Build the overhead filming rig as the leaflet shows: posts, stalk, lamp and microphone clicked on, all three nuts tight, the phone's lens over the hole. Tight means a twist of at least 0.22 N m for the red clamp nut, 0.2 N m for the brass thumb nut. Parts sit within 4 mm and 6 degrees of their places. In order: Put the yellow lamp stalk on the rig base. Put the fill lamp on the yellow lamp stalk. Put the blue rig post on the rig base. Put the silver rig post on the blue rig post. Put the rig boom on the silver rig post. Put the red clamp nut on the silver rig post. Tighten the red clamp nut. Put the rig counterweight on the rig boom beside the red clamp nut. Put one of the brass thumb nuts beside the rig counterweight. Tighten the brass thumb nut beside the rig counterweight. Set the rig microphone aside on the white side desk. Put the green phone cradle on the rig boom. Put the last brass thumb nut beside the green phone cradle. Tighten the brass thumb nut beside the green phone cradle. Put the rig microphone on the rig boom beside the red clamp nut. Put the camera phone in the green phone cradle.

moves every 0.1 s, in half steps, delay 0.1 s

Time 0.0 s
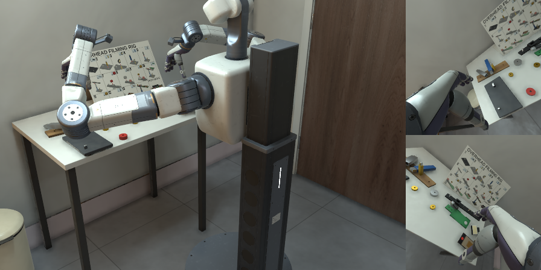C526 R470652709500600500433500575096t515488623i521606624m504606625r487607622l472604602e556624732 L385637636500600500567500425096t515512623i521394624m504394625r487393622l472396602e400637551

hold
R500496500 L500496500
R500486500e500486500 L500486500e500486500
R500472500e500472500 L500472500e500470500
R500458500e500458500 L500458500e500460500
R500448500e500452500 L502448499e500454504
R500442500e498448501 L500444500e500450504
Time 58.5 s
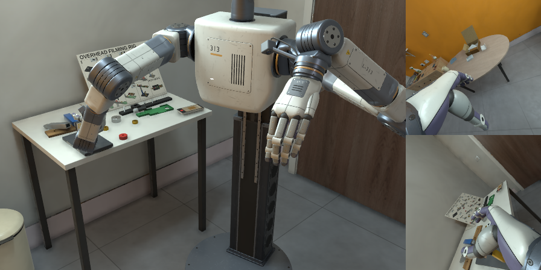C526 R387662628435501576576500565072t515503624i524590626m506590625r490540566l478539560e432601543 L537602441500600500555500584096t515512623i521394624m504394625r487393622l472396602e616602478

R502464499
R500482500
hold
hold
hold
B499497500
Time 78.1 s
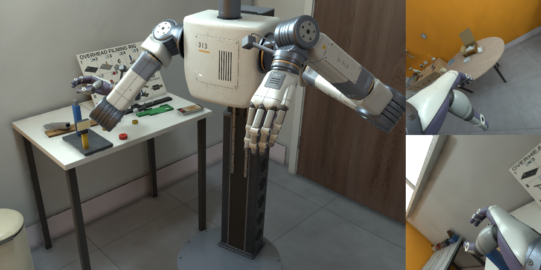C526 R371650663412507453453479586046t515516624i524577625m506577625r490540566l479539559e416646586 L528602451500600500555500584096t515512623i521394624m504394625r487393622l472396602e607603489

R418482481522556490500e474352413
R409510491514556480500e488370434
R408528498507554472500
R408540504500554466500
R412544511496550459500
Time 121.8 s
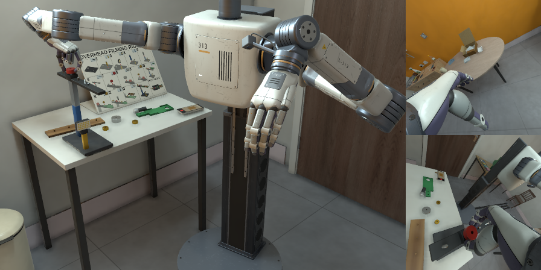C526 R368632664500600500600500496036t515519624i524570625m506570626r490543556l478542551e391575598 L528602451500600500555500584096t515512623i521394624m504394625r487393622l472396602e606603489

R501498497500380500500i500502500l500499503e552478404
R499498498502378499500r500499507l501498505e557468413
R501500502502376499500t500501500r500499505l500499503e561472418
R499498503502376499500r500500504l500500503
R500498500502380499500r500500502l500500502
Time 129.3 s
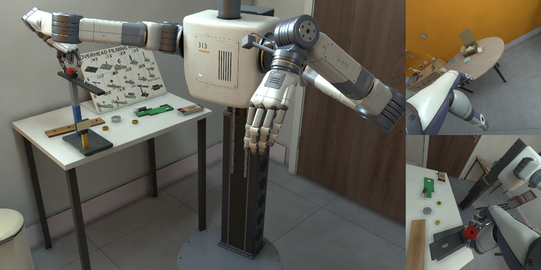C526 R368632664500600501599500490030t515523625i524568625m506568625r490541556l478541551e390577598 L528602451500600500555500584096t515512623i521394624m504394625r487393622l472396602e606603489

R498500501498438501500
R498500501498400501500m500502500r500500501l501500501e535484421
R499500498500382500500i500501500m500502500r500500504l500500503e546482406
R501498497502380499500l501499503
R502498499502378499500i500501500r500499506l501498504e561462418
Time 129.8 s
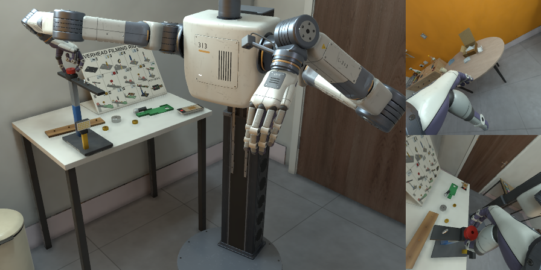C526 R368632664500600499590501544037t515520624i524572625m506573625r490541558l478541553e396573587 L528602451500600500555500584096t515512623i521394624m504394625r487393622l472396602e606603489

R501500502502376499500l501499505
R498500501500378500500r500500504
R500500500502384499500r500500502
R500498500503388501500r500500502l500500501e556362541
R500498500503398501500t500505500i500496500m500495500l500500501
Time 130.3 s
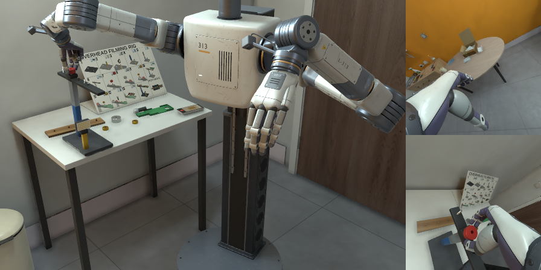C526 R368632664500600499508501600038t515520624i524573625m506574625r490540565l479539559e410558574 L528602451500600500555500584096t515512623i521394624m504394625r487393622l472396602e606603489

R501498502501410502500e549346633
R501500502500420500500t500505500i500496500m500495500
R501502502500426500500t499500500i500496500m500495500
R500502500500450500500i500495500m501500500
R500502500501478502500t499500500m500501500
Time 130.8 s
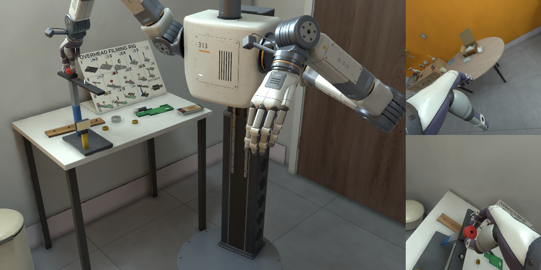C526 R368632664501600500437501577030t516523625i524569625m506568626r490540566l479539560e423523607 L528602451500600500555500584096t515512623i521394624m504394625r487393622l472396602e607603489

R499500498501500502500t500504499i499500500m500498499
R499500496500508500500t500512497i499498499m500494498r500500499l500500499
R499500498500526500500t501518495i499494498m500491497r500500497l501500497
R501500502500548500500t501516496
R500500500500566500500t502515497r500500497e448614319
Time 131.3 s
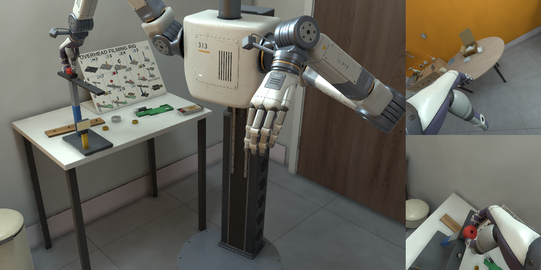C526 R368632664500600500435500576028t515524624i524568625m507567625r490540565l479539559e424522609 L528602451500600500555500584096t515512623i521394624m504394625r487393622l472396602e606603489

R497500499502574499500i499493498r500500497l501500498
R500500500502580499500t501517496l501500498e452668358
R501500502500582500500t502517496i499492498m499491497r500500497l500500498
R501500502498592501500r500500497l500500498e456640456
R501500502500606500500l500500498e449626493
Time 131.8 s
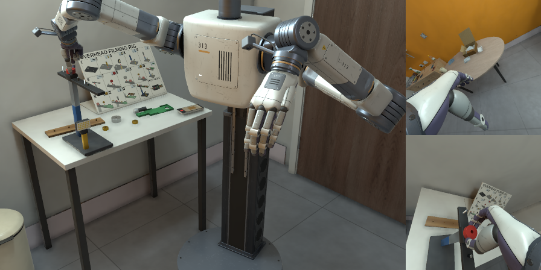C526 R368632664500600500492500600027t514525624i524567625m506567625r490540561l479539555e412556573 L528602451500600500555500584096t515512623i521394624m504394625r487393622l472396602e606603489

R501500502499614498500
R501500502499618498500r500501498l500501498e439554561
R501500502500616500500e442522579
R503500501500616500500
R503500501498616501500t503517496r499501499l500501499e450508595
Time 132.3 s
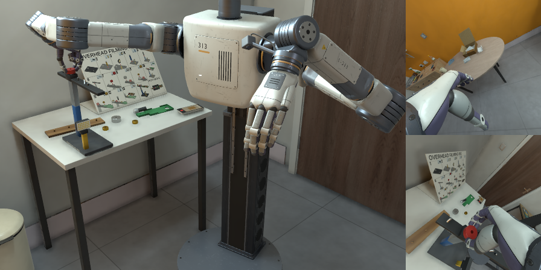C526 R368632664500600501577500564027t515525624i524567625m506567625r491540557l479540552e399577580 L528602451500600500555500584096t515512623i521394624m504394625r487393622l472396602e606603489

R501500502498614501500e459492598
R501500502498580501500e476480573
Rr500502499l500501500
R502500499496508501500
hold
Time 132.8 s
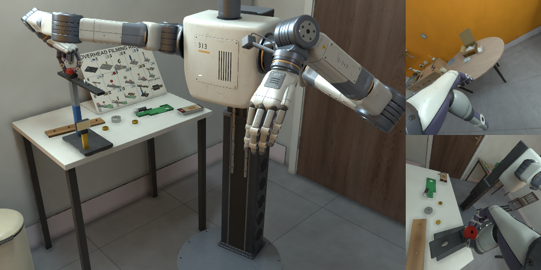C526 R368632664500600501600500493027t515525624i524567625m506567625r490542556l478541551e390577598 L528602451500600500555500584096t515512623i521394624m504394625r487393622l472396602e606603489

hold
R501500502500504500500t501511498i499496499m500495499
R501498502500506500500t500502500i500499500m500499500
R500500500500508500500t500498500i500502500m500502500e499490509
R500500500500500500500t501497500i500504500m500504500e501484504
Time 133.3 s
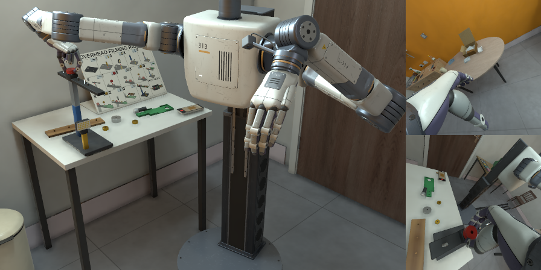C526 R368632664500600500600500491028t515524625i524567625m506567625r490543556l478542551e390576599 L528602451500600500555500584096t515512623i521394624m504394625r487393622l472396602e606603489

R500500500500458500500t501496500i500505500m500504500e512486470
R500500500500412500500m500503500
R499500498500386500500t500499500m500503500r500499502l500499501e543488408
R501498497500380500500i500501500r500498506l501498505
R499498498500380500500r500499505l500499503e559472412
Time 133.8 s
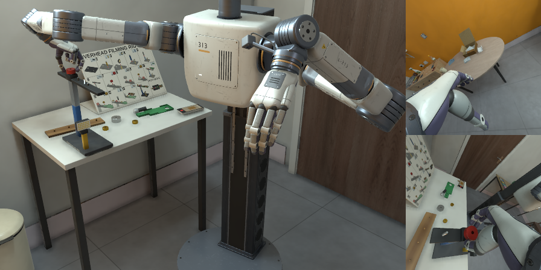C526 R368632664500600500593500537038t515519625i524572625m506572625r490543556l478542551e395574588 L528602451500600500555500584096t515512623i521394624m504394625r487393622l472396602e607603489

R500498500502380499500r500499503l501498505
R501500502502378499500r500500502l501499504e563438445
R500498500502380499500r500500502l501499504e561402480
R500498500503386501500r500500502l500500502
R500498500503394501500t500502500i500499500m500498500r500499504l500500501
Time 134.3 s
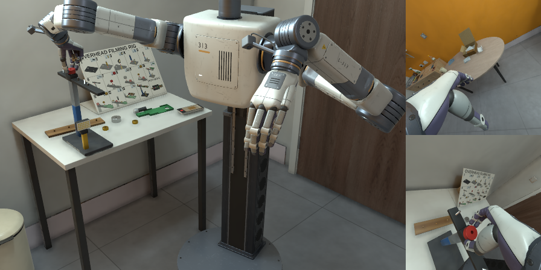C526 R368632664500600499516501599038t515520625i524573625m506574625r490541562l479539558e409560574 L528602451500600500555500584096t515512623i521394624m504394625r487393622l472396602e606603489

R501500502503406501500t500506500i500495500m500495500l500500501
R501500502500416500500m500495500
R501500502500424500500t500505500i500495500m500495500
R500500500500438500500t499500500i500495500m500495500
Ri500501500m500494500
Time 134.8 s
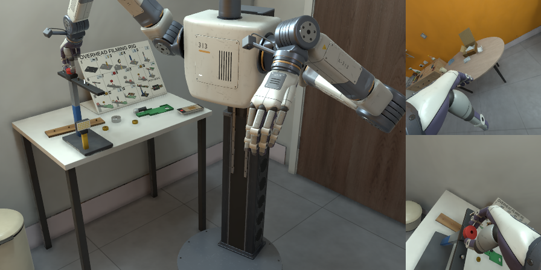C526 R368632664501600500440501580030t516523625i524568625m506569626r490540566l479539560e422525603 L528602451500600500555500584096t515512623i521394624m504394625r487393622l472396602e606603489

R500502500501494502500t499507499i499499500m500498499
R499502498501506502500t500515497i499496499m500497498r500500497l500500498
R499500498500516500500t500519495i499493498m500495497l501500497
R501500502499538498500i499493498m500493497r500500497
R499500503500558500500i499492498m500492497r500500497l501501497e449600327
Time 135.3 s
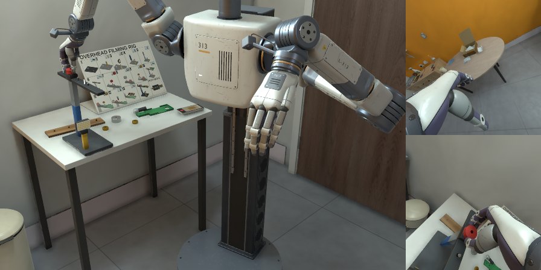C526 R368632664500600500433500574027t516525625i524568625m506568626r490540564l479539558e425521612 L528602451500600500555500584096t515512623i521394624m504394625r487393622l472396602e606603489

R499500498502568499500t501518495m500492497r500500497e445642311
R499500498502574499500r500500497l500500498
R501500502500580500500r500500497l500500498e457668384
R501500502500584500500l500500498
R501500502500598500500e457630475
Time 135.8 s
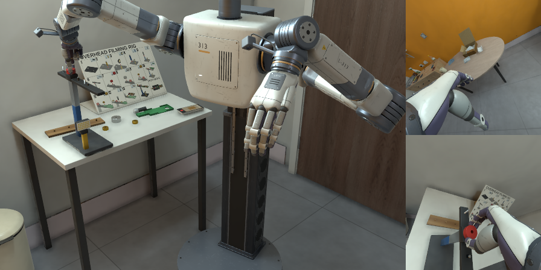C526 R368632664500600500484500599027t515525624i524567625m506568625r490540560l479540554e413554574 L528602451500600500555500584096t515512623i521394624m504394625r487393622l472396602e606603489

R501500502500610500500t503518495r500501498l500501498
R501500502500616500500e443576542
R501500502500618500500
R501500502498616501500r499501499l500501499e441526584
R501500502498616501500e446500597
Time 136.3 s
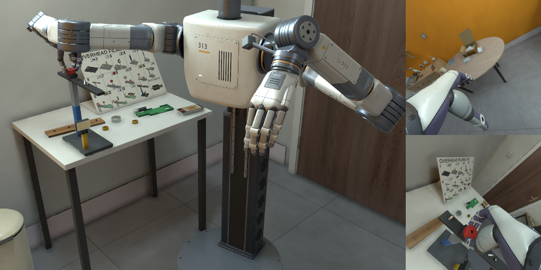C526 R368632663500600501569499572027t516525624i524567625m506568625r491541557l478541552e400579577 L528602451500600500555500584096t515512623i521394624m504394625r487393622l472396602e606603489

R503500501498616501500e454486600
R503500501498604501500t502511497i499495498m500494498e466476592
R501500502496568501500t500503500i500499500m500499500
R501500502496530501500t500499500i500502500m500502500
R502498499498512501500t500497500i500504500m500504500e497486516
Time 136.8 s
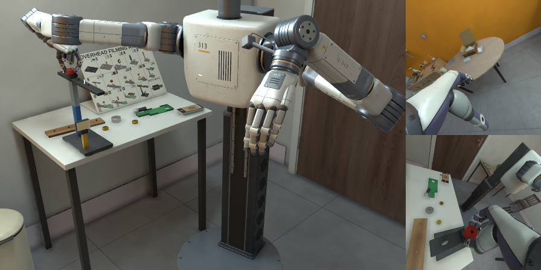C526 R368632664501600501600499494028t515524624i524567625m507568625r490541557l478542551e390578597 L528602451500600500555500584096t515512623i521394624m504394625r487393622l472396602e606603489

R500500500498494501500t501496500i500505500m500505500e506476500
R500502500498448501500e517482464
R500500500498406501500i500503500r500499502l500499501
R499498498500384500500r501498503l500498504e544488405
R499498498502378499500r500499506l500499503e553478406
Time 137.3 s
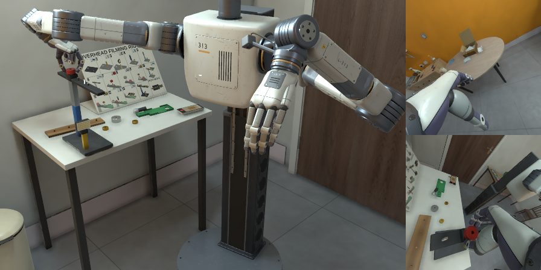C526 R368632664500600500598500520038t515520625i524573625m507573625r490541557l478541551e393575592 L528602452500600500555500584096t515512623i521394624m504394625r487393622l472396602e606603489

R499500498502378499500r500500504l501499505e562462413
R500500500500378500500r500500503l501499504
R501498502500378500500r500500502l501499504e564422455
R500500500502380499500i499500500r500500502l500500502e561390492
R500498500503388501500r500500502l500500502
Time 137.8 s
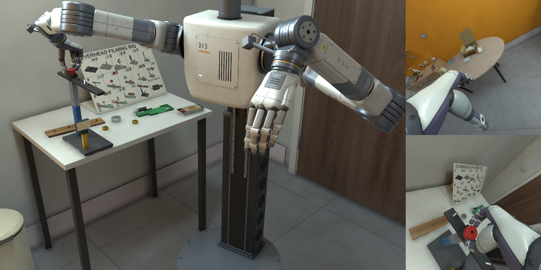C526 R368632664500600499532501595039t515520625i524574625m507574625r490540563l479539558e407564574 L528602451500600500555500584096t515512623i521394624m504394625r487393622l472396602e606603489

R500498500501396502500t500504500i500497500m500496500r500500502
R501500502501406502500t500506500i500496500m500495500e548356619
R501500502500418500500i500496500m500495500
R501500502502426499500t499502500i500496500m500495500
R499500498502444499500t499500500i500496501m500499500
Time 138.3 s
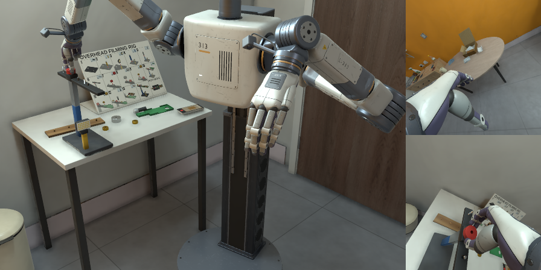C526 R368632664500600499449501586031t516523625i524570625m506569626r490540565l479539560e420530595 L529602451500600500555500584096t515512623i521394624m504394625r487393622l472396602e606603489

R500502500501472502500i500496500
R499502498501496502500t499502500i500499500m500499500
R499502496500506500500t500510498i499498499m500496499l500500499
R499500498500522500500t500516496i499495498m500493497r500500497l501500497
R501500502500544500500
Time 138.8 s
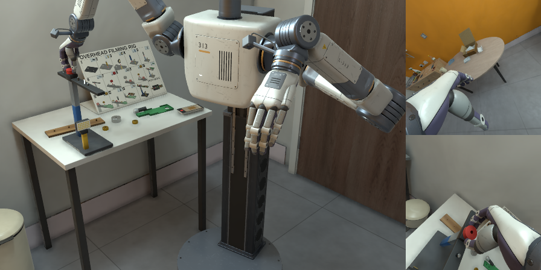C526 R368632664500600500431500572029t515523625i524568626m506568626r490540566l478539560e425521613 L528602451500600500555500584096t515512623i521394624m504394625r487393622l472396602e606603489

R501500502500560500500t502513497i499493499m499492498r500500497
R500500500500568500500t501515497i499493499m499492498r500500497l501500497
R500498500500574500500t502517496i499492498m499491497
R501500502500580500500t502518496r500500497e457668390
R501500502500586500500r500500497l500500498
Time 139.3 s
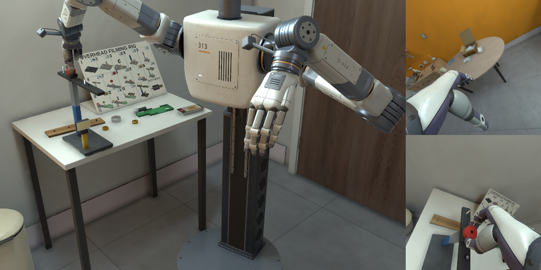C526 R368632664500600500473500596027t515525625i524567626m506567626r490540561l479539555e414547578 L528602451500600500555500584096t515512623i521394624m504394625r487393622l472396602e606603489

R501500502500600500500t502519495m500491497l500500498e453628483
R500500500499612498500r500501498l500501498
R501500502499618498500e441572549
R501500502500618500500
R503500501500616500500t502518495i499492498r499501499l500501499e445522582
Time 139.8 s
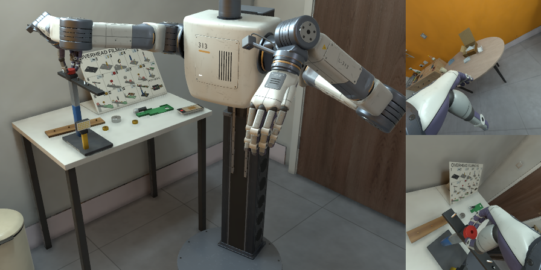C526 R368632664500600500556500583027t515525624i524567625m506567626r491540558l479540552e402578574 L528602451500600500555500584096t515512623i521394624m504394625r487393622l472396602e606603489

R503500501498618501500e447496599
R500500500496616501500e456478601
R501500502498596501500r500502499l500501499e470474586
R503500501497556499500
hold
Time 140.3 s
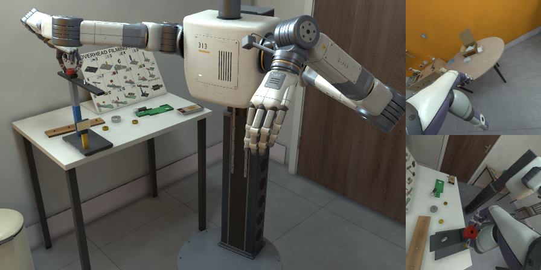C526 R368632664500600501600500501027t515525624i524567625m506567626r490541557l478541552e391578596 L528602451500600500555500584096t515512623i521394624m504394625r487393622l472396602e606603489

hold
hold
R500500500499502503500t503515496i499494498m500492497
R500498500498506501500t501506499i500498499m500497499
R500498500500508500500t500499500i500501500m500501500e499490509
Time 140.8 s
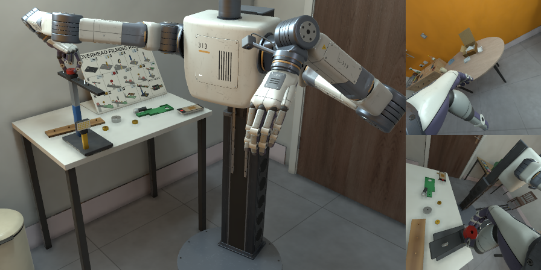C526 R368632664500600500600500492027t515525624i524567625m506567626r490543556l478542551e390577598 L528602451500600500555500584096t515512623i521394624m504394625r487393622l472396602e606603489

R500500500500500500500t500497500i500503500m500503500e501486504
R500500500501458502500t500496500i500505500m500505500e512486470
R500500500500412500500t500495500i500506500m500506500r500498503l500499501
R499498498500386500500t500498500i500504500m500504500r500498506l501498505e543488408
R501498497502380499500r500498506l500498504e551478407
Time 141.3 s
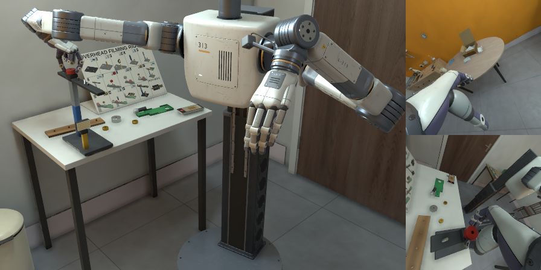C526 R368632664499600500599501517037t515520625i524572625m507572626r490542557l478542551e392575593 L528602452500600500555500584096t515512623i521394624m504394625r487393622l472396602e606603489

R500498500502378499500r500500503l501498504
R501500502502380499500r500500502l501498503e563452428
R500500500502380499500r500500502
R499498498500380500500l500500502e563394485
R500498500502386499500r500500502e557366528
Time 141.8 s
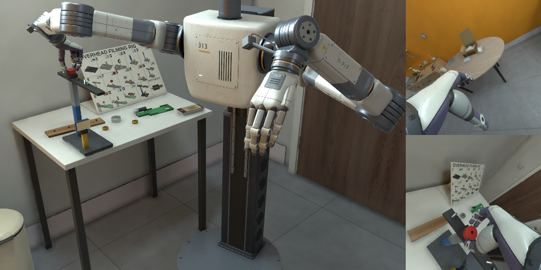C526 R368632664500600499536501593039t515519625i524574625m507574626r490540563l479538557e406565574 L528602451500600500555500584096t515512623i521394624m504394625r487393622l472396602e606603489

R500498500503394501500t500502500m500498500r500500502l500501502
R501500502503404501500t500506500i499496501m500494500r500500502e549356610
R501500502500414500500
R501500502500424500500t500505500i500495500m500494500
R500500500500438500500t500499500i500493500
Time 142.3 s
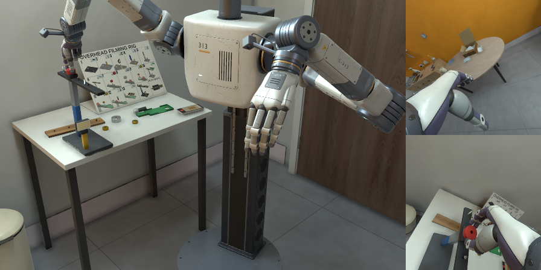C526 R368632664500600500451500587032t515523625i524571626m507570626r490540566l479539560e419530594 L528602451500600500555500584096t515512623i521394624m504394625r487393622l472396602e606603489

R500502500i500493499m500499499
R499502498501494502500t499502499i500499499m500498499
R499500496501506502500t499510498i499498499m500496499r500500499l500500499
R499500498500518500500t500517496i499495498m499493498r500500497l500500497
R501500502500540500500t501518496i499493498m499492497l501500497
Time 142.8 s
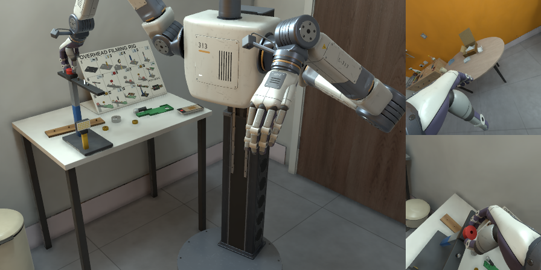C526 R368632664500600500430500572029t515523624i524568625m507567625r490540566l479539560e425520614 L528602451500600500555500584096t515512623i521394624m504394625r487393622l472396602e606603489

R501500502500558500500t502513497r500500497e450596331
R499500498502566499500t502514497i499494499r500500497l501501497
R499500498500572500500t501516496e450664342
R500500500500576500500t501517496i499493498m500492497r500500497e458662392
R501500502500584500500t502517496i499492498m500491497r500500497l500500498
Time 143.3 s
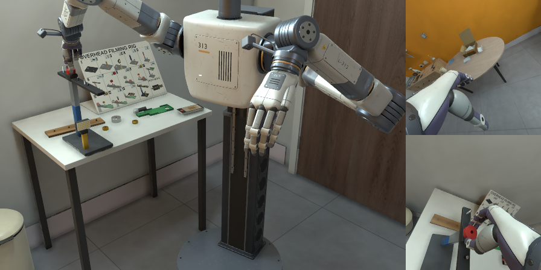C526 R368632663500600500470500596027t515524624i524567625m506567625r490540561l479540555e415546579 L528602451500600500555500584096t515512623i521394624m504394625r487393622l472396602e606603489

R501500502500598500500t502518496m500490497l500500498e456634474
R500500500500610500500r500501497l500500498
R501500502500616500500l500501498e442576545
R501500502500618500500
R501500502498618501500e440526586
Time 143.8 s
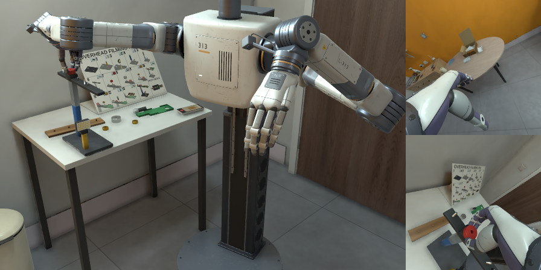C526 R368632663500600501552500585027t515525624i524567625m506567626r491541557l479540552e403577573 L528602451500600500555500584096t515512623i521394624m504394625r487393622l472396602e606603489

R501500502498616501500t503518495r499501499l500501499e446500597
R503500501498616501500e453484603
R502500499498604501500t502512498i499495499m500493498r500501500e466476592
R501500502496568501500t500503500i500499500m500498500r501500500l500499500
R501500502496530501500t500499500i500502500m500502500r501499501l500499501
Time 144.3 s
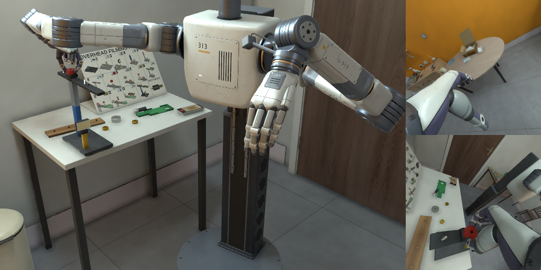C526 R368632663500600502600499503027t515525624i524567625m506567626r490542556l478542551e391579595 L528602451500600500555500584096t515512623i521394624m504394625r487393622l472396602e606603489

R500500500498510501500t500497500i500504500m500504500e497484516
R499500498498494501500t501495500i500506500m500506500r500499501
R500500500498450501500m500505500r499499504l500500502e517482464
R501502502500406500500t500498500l501499505
R499500498500384500500r499500507l501499504e544484407
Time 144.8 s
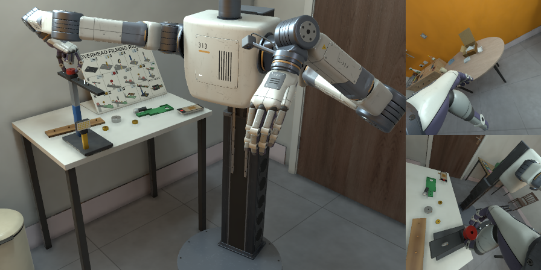C526 R368632664500600500600500502038t515519625i524573626m506573626r491540558l478541552e391575597 L528602451500600500555500584096t515512623i521394624m504394625r487393622l472396602e606603489

R501498497500378500500t500501500
R499498498500378500500l500500502e561460416
R501500502502378499500r500500502e564448430
R498500501502378499500l500500502e564420455
R500498500502382499500l500500502
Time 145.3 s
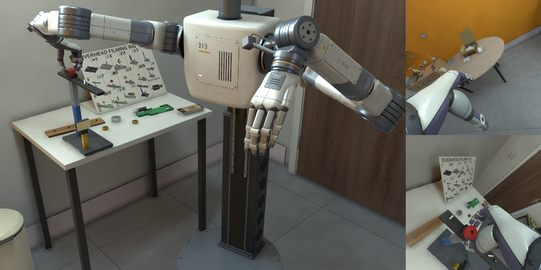C526 R368632664500600499550501586039t515520625i524574626m506574626r490540565l478540557e404568576 L528602451500600500555500584096t515512623i521394624m504394625r487393622l472396602e606603489

R500498500503388501500e558364536
R500498500501394502500t500505500i500496500m500495500
R500500500501408502500t500506500i500494500m500494500e549354621
R501500502500418500500t500506500m500494500
R501500502502426499500t500501500i500494500m500494500
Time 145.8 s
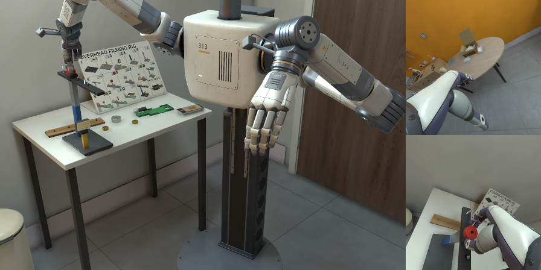C526 R368632663500600499460501592032t515523625i524570626m506571626r490540566l478540559e418535589 L528602451500600500555500584096t515512623i521394624m504394625r487393622l472396602e606603489

R500500500500444500500t500503499i499498500m500498499
R500502500501474502500t499510498i499497499m500496498r500500499
R500502500501498502500t499517496i499495498m500495497r500500497l501500498
R499500498502506499500t499519495i499493498m500493498
R500500500500522500500t499519495i499492498m500493498r500500497l501501497
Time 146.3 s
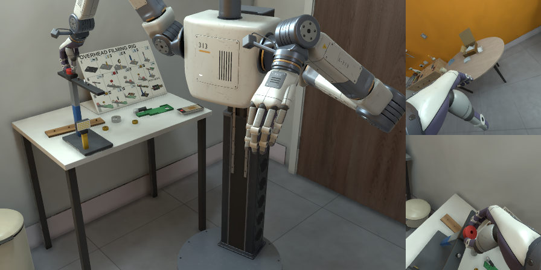C526 R368632664500600500430500571028t517524625i524567625m506567625r490540565l478540559e425520614 L529602451500600500555500584096t515512623i521394624m504394625r487393622l472396602e606603489

R501500502500544500500t499512497i499495499m500494498r500500497
R501500502500560500500l500500498e449604327
R500500500500568500500t499515496i499494498m499493497r500500497l500500498
R500500500500574500500t500518495i499493498l500500498e452666352
R501500502500578500500t500516495r500501497l500501498
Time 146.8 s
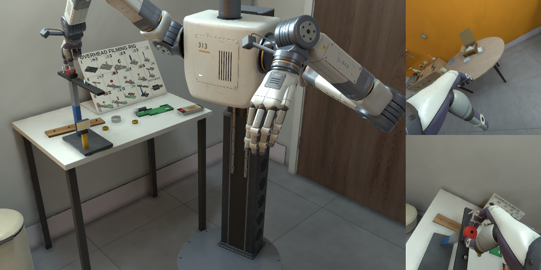C526 R368632664500600500461500592027t515525625i524567625m507568625r490540561l479540555e416539585 L528602451500600500555500584096t515512623i521394624m504394625r487393622l472396602e606603489

R501500504500588500500t501512497i499495499m500494498l500501498e459648441
R501500502500600500500t501513497m500493498r500501498l500501498
R503500501500610500500t501515497i499494499r500501498l500501498e447604518
R503500501499616498500t502517495i499493498m500492497e441572549
R503500501499616498500t502518495m500491497r500501499
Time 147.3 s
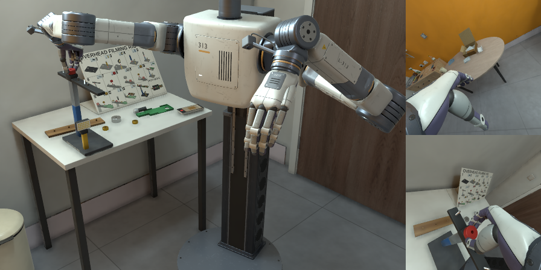C526 R368632664499600500538500592027t514525624i524567625m506568625r490541557l478542552e405574571 L528602451500600500555500584096t515512623i521394624m504394625r487393622l472396602e606603489

R503500501500618500500r500502499e442526585
R502500499498616501500e451498593
R502500499498618501500e456482601
R502500499498596501500e468478586
R502498499498556501500
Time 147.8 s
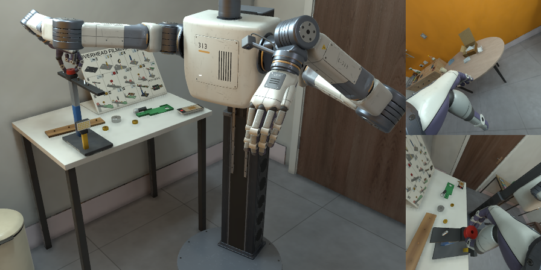C526 R368632664500600501599500517027t515526624i524567625m507568625r490543556l478542551e392579592 L528602451500600500555500584096t515512623i521394624m504394625r487393622l472396602e606603489

hold
Rt502512497i499495499m499494498
hold
Rt501511498i499496499
R502500499498502501500t500504499i500498499m500498499
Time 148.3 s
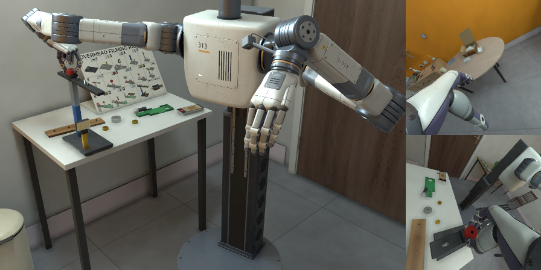C526 R368632664500600501600500493027t515525624i524567625m506568625r490543556l478542551e390578598 L528602451500600500555500584096t515512623i521394624m504394625r487393622l472396602e606603489

R502500499500506500500t500499500i500501500m501501500
R500500500500508500500t500497500i500503500m501503500e501486508
R500500500500502500500t500496500i500505500m500505500e502482506
R500500500500462500500m500504500e512484474
R500500500500416500500i500503500r500499502l500499501
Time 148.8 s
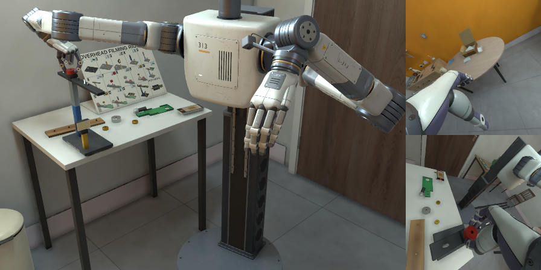C526 R368632664500600500599500489033t515522624i524570625m507571625r490543556l478542551e390576599 L528602451500600500555500584096t515512623i521394624m504394625r487393622l472396602e606603489

R499498498500388500500r500498504l501498503e541490408
R501498497500380500500i500501500l501498506
R499498498500378500500r500499506l500499504e559468410
R500500500502378499500r500499505e562452426
R499500503502376499500r500500504l500500502
